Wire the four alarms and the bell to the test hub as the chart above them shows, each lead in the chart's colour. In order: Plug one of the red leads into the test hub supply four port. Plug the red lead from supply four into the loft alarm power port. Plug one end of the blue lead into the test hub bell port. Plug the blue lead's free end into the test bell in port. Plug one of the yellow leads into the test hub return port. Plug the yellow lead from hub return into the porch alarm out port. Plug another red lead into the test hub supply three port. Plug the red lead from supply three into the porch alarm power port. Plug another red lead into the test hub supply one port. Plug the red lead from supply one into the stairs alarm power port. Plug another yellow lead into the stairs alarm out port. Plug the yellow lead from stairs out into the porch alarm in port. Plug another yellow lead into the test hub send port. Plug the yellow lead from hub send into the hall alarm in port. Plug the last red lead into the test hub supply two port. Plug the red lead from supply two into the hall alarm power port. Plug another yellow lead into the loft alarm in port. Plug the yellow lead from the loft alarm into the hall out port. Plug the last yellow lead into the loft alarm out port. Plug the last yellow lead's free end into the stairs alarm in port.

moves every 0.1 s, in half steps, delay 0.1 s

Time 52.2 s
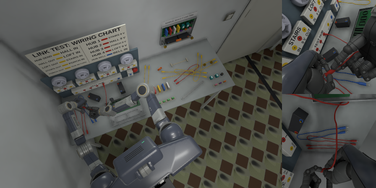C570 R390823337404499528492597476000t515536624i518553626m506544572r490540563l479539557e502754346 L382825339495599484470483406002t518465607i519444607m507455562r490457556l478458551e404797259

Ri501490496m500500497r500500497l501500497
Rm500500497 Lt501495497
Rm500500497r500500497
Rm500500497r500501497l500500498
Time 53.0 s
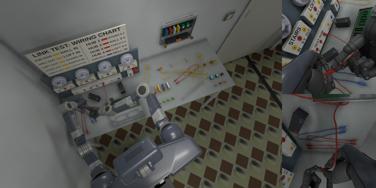C570 R390822337404499528492597476000t515536624i517553626m506544565r490541558l479540553e502754346 L382825339495599484470483406002t518466607i519443607m507455562r490457556l478458551e404797259

Lt500503501i500497500
Lt500504500i499496500
Rr499501499l500501499 Lt500507500i499491500m500501503r500501502l500501501
Lt499505499m500501506r500502506l500500503
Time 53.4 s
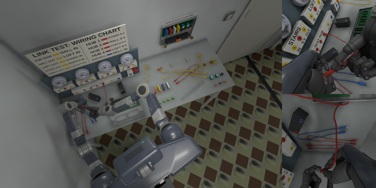C570 R390822337404499528492597476000t515536624i517553626m506545564r490541557l479540552e502754346 L382825339495598483470483406008t518470607i518440608m507455563r490457556l478458551e404797259

Lr500501504l500501503
Lm500500506r500502506l501502506
Lm500500505r500501504
L501496498m500501505r500502503l500500503
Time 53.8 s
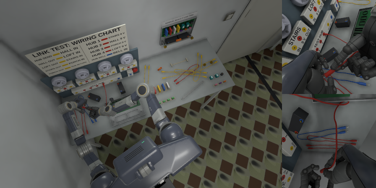C570 R390822337404499528492597476000t515536624i517553626m506545564r490542557l478541551e502754346 L382825339495599483470483406014t517474606i518433607m507456571r490459563l478461557e404797259

L496492499r500500502l500500502
L488480503r500500502
L479466505
R509498504500504500500 L483452510500502500500
